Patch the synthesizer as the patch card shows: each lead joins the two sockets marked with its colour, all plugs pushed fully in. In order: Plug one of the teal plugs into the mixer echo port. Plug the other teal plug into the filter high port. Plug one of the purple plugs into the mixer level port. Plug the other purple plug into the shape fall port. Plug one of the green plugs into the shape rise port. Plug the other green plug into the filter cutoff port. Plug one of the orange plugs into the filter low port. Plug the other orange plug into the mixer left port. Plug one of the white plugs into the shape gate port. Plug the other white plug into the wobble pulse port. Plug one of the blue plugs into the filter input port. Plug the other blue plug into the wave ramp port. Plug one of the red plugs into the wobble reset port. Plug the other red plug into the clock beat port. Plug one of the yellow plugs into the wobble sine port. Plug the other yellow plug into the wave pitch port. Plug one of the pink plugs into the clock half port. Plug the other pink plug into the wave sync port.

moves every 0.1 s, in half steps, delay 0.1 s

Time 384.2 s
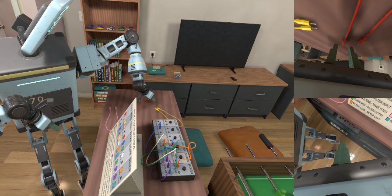C534 R407654400533585541578500438000e328621332 L521692528547577543432500574017e475586544

L500510500500502498500
L500510502
L500510502
L500510500
L500510500
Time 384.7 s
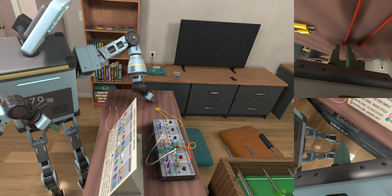C534 R407654400533585541578500438000e328621332 L521695528548576543433501574018e476588543

L500510500
L500510500
L500510500
L500500500
hold
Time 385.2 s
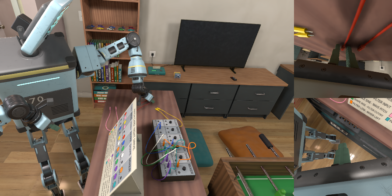C534 R407654400533585541578500438000e328621332 L520697528548576543433500574018e477589542

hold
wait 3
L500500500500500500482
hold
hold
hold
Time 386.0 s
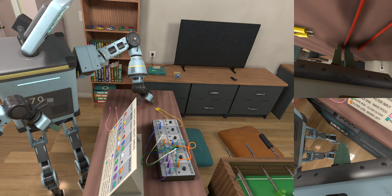C534 R407654400533585541578500438000e328621332 L520697528548576543433500574008e477589542

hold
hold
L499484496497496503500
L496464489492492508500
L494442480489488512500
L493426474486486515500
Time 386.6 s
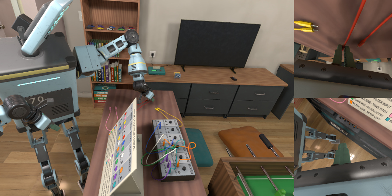C534 R408654400533585541578500438000e328621332 L520691526543580542430500571008e475586543

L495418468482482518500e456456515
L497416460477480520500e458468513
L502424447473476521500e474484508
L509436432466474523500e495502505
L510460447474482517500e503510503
